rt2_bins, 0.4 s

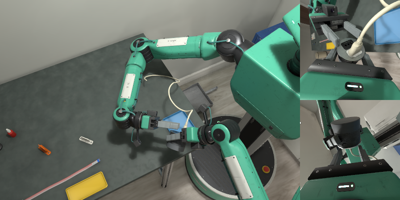R 443 -149 214, -64 76 10, -43 -25 -87, 52. L 465 -114 186, 42 -55 -72, -69 33 -65, 69. Camera 755 108 1067, -31 -41 -86, -79 61 -1

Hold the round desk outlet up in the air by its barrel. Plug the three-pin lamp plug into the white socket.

0 168 98 157 129 128 128 133 119 122 126 115 145 129 117
